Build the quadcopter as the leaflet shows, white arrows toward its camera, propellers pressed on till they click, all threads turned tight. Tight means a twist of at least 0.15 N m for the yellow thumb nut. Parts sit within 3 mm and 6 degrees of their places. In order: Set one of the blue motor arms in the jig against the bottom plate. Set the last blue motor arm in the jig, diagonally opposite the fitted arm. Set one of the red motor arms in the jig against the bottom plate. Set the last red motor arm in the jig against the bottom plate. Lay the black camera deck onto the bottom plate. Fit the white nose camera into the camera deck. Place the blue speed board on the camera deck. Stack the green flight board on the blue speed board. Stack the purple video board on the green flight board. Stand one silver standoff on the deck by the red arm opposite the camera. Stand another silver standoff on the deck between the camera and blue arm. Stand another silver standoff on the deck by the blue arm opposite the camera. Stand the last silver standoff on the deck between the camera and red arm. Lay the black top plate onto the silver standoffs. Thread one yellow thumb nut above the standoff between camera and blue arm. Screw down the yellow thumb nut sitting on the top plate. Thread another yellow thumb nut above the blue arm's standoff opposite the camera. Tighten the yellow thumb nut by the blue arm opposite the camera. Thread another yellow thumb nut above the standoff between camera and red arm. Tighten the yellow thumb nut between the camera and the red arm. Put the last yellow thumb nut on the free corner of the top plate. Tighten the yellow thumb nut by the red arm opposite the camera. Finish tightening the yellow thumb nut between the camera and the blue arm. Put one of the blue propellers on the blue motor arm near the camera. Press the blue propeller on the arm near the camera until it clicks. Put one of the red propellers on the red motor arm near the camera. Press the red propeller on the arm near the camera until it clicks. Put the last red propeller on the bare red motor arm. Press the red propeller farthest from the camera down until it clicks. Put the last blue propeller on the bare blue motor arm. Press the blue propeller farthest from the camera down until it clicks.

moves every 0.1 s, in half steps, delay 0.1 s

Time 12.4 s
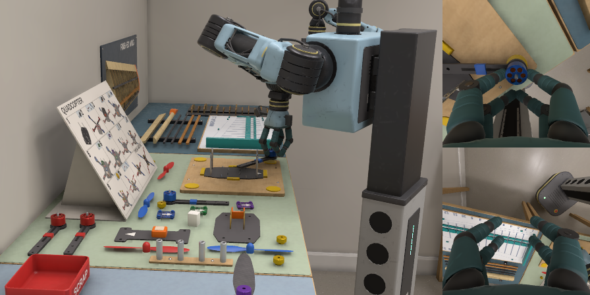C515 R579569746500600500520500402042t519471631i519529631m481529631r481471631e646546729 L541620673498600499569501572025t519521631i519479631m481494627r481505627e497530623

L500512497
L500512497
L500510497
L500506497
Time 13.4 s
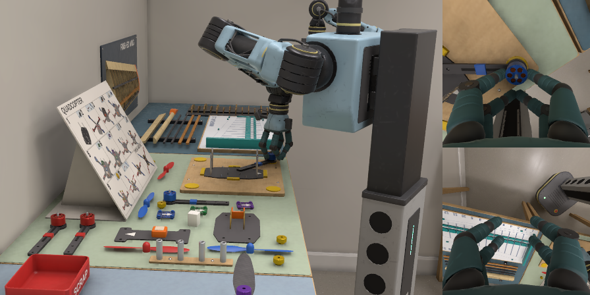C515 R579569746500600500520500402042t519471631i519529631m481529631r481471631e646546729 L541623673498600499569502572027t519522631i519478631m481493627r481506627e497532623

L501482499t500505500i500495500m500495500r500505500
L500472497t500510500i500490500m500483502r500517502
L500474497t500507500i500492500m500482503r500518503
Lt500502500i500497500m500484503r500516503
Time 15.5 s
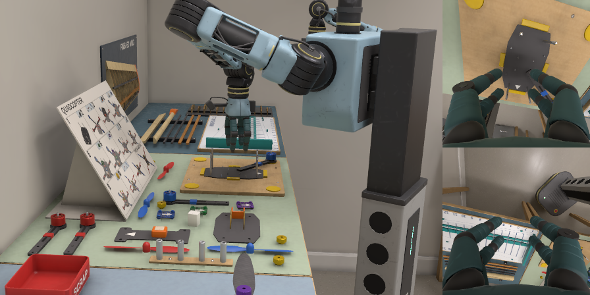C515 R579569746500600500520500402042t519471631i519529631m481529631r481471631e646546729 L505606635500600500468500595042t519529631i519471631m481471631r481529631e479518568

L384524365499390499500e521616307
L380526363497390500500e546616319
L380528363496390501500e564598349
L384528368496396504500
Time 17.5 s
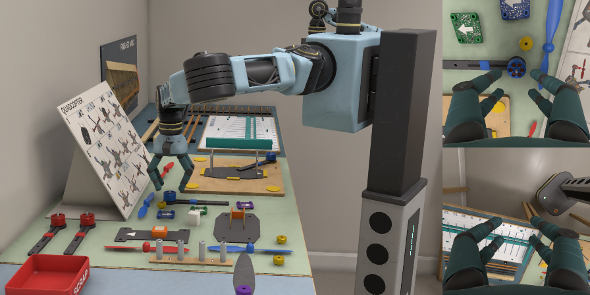C515 R579568746500600500520500402042t519471631i519529631m481529631r481471631e646546729 L467623594500600500400500505042t519529631i519471631m481471631r481529631e492544526

L503526497
hold
hold
hold
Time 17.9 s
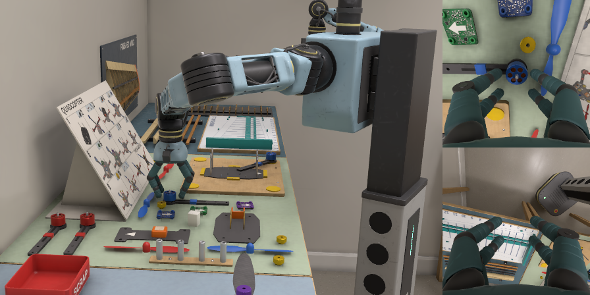C515 R579568746500600500520500402042t519471631i519529631m481529631r481471631e646546729 L467626594500600500400500505042t519529631i519471631m481471631r481529631e492544527

hold
L500500500
Lt500494500i500506500m500506500r500495500
Lt500488500i500512500m500512500r500489500
Lt500491500i500509500m500509500r500492500
Lt500496499i500507499m500507499r500493499
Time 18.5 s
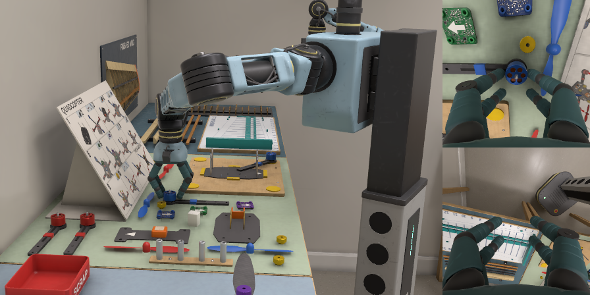C515 R579568746500600500520500402042t519471631i519529631m481529631r481471631e646546729 L467626594500600500400500505028t519521631i519477631m481479631r481521631e491544527

Lt500492497i500514495m500512496r500487496
Lt500486494i500523490m500520491r500480491
Li500523490r500481492
Lt500483494i500525490m500515494r500485494
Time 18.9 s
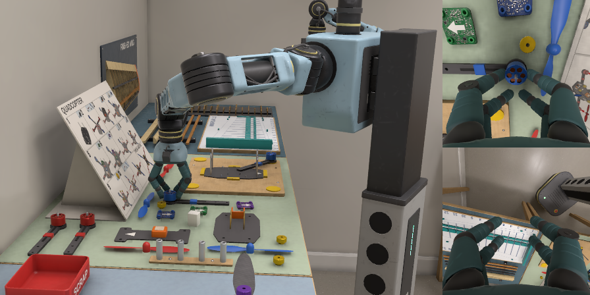C515 R579568746500600500520500402042t519471631i519529631m481529631r481471631e646546729 L467626594500600500400500505025t519520630i519479630m481494625r481506625e491544527

Li500525490m500508497r500492497
hold
Lm500508496
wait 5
L503498500
hold
hold
hold
L501486499
L503472503500494500500
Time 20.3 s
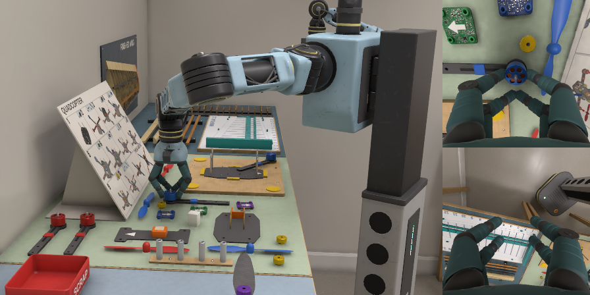C515 R579568746500600500520500402042t519471631i519529631m481529631r481471631e646546729 L467625594500600500400500504025t519520630i519478631m481494626r481506626e491544527

L509456524500474500500
L518450549500450500500
L527458576499422499500
L531474591499404499500
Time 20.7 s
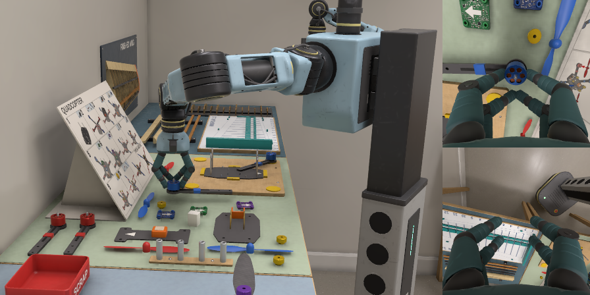C515 R579568746500600500520500402042t519471631i519529631m481529631r481471631e646546729 L469618601500600500402500481025t519520630i519478631m481494626r481506626e489542530

L534490594500402497500
L533502587501408499500
L525512564501432499500
L517518539501456499500
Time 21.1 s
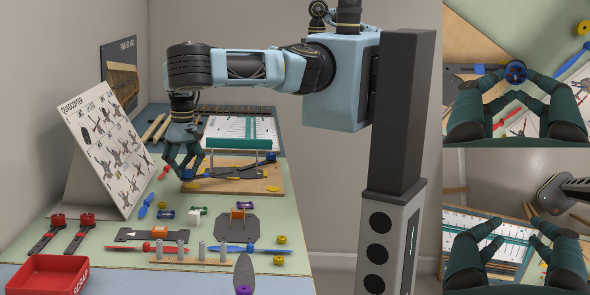C515 R579569746500600500520500402042t519471631i519529631m481529631r481471631e646546729 L474618616501600499424501435025t519520630i519478631m481494626r481506626e481540543

L509514516501478499500
L504508504
hold
hold
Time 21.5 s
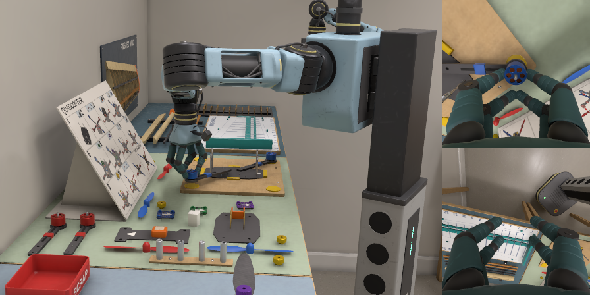C515 R579568746500600500520500402042t519471631i519529631m481529631r481471631e646546729 L475620618502600500431501428025t519520630i519478631m481494626r481506626e479541546

hold
L501502499503500500500
L500504497504500499500
L500508497
L500512497
L501514499
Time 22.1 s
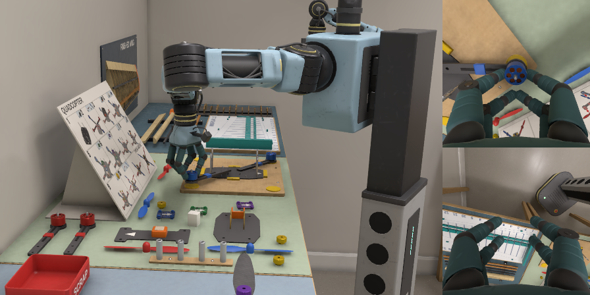C515 R579568746500600500520500402042t519471631i519529631m481529631r481471631e646546729 L475621618502600502431503428025t519520630i519478631m481494626r481506626e480541545

L501514499
L501510499
hold
hold
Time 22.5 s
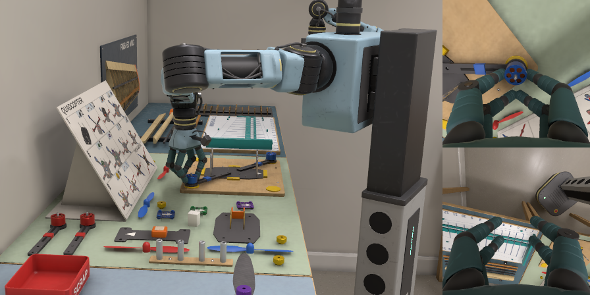C515 R579568746500600500520500402042t519471631i519529631m481529631r481471631e646546729 L475623618502600502431503428025t519520630i519478631m481494626r481506626e480542545

L501500499t500488497i500520493m500506497r500494497
L501498499t500496499i500507498m500502499r500498499
L501496499t500501500i500499500m500499500r500501500
L501494499t500503500i500497500m500497500r500503500
L500482497t500505500i500495500m500495501r500505501
L500472497t500509500i500492500m500484503r500516503
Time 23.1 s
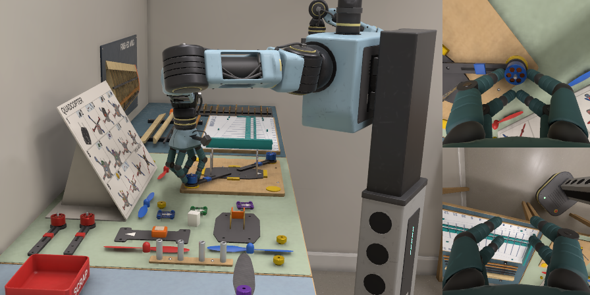C515 R579569746500600500520500402042t519471631i519529631m481529631r481471631e646546729 L475622618502600502431503428031t519523631i519475631m481491626r481509626e480542545

L501476499t500507500i500494500m500483504r500517504
L501486499t500503500i500498500m500484503r500516503
Lm500490502r500510502
Lm500494501r500506501
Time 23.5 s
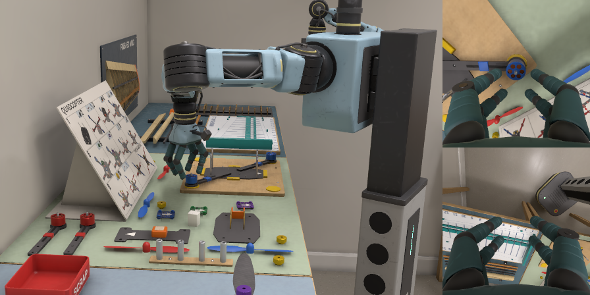C515 R579568746500600500520500402042t519471631i519529631m481529631r481471631e646546729 L475619618502600502431503428042t519529631i519470631m481475630r481525630e480541544

hold
Lr500502501
L501490499t500498500i500504500m500503500r500497500
L501476499t500495499i500509498m500509498r500491498
L501446499t500498500i500504500m500503500r500497500
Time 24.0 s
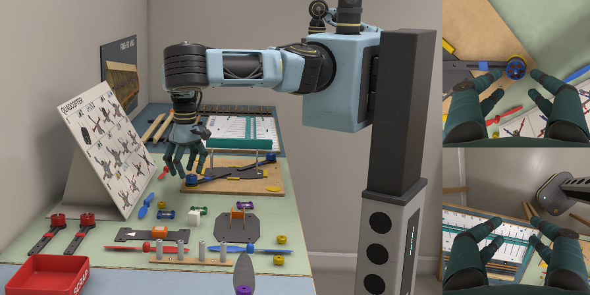C515 R579568746500600500520500402042t519471631i519529631m481529631r481471631e646546729 L475618618502600502431503428039t519528631i519472631m481473631r481527631e480541544

L501410499t500501500i500498500m500498500r500502500e509470486
L500376497t500503501m500495501r500505501e512458486
L501350499
L501336499
